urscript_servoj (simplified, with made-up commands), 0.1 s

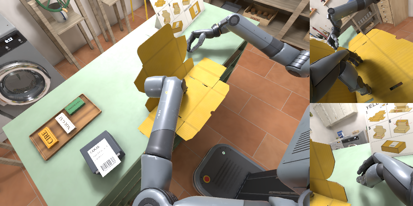R joints 15 35 0 94 77 -59 23, 628 -243 54, 1 82 -57, 100 -2 -1, 4, tips 16 37 124, 24 57 125, 6 57 124, -14 58 121. L joints 54 50 -61 106 90 -56 -33, 518 20 18, 1 -2 -100, -1 100 -2, 79, tips 17 2 124, 28 -95 125, 6 -93 125, -17 -95 121. Torso joints 647. Base. Camera 311 339 646, 37 -32 -87, -75 -65 -8
right: servoj([0.2555, 0.6132, 0.0083, 1.6431, 1.3522, -1.0369, 0.3972])
right: rq_move(244)
right: set_thumb([0.016, 0.037, 0.124])
right: set_index([0.024, 0.057, 0.125])
right: set_middle([0.006, 0.057, 0.124])
right: set_ring([-0.014, 0.058, 0.121])
left: servoj([0.9497, 0.8762, -1.0682, 1.8509, 1.5784, -0.9691, -0.5723])
left: rq_move(45)
left: set_thumb([0.017, 0.002, 0.124])
left: set_index([0.028, -0.095, 0.125])
left: set_middle([0.006, -0.093, 0.125])
left: set_ring([-0.017, -0.095, 0.121])
set_torso([0.647])
set_base([0.000, 0.000, 0.0000])

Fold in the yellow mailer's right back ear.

right: servoj([0.2642, 0.6047, -0.0143, 1.6441, 1.3331, -1.0321, 0.4092])
right: rq_move(245)
right: set_thumb([0.017, 0.037, 0.123])
right: set_index([0.024, 0.057, 0.124])
left: servoj([0.9466, 0.8617, -1.0848, 1.8278, 1.5726, -0.9733, -0.5760])
left: rq_move(35)
left: set_thumb([0.017, 0.000, 0.124])
left: set_middle([0.006, -0.101, 0.126])
set_base([0.000, 0.000, -0.0001])
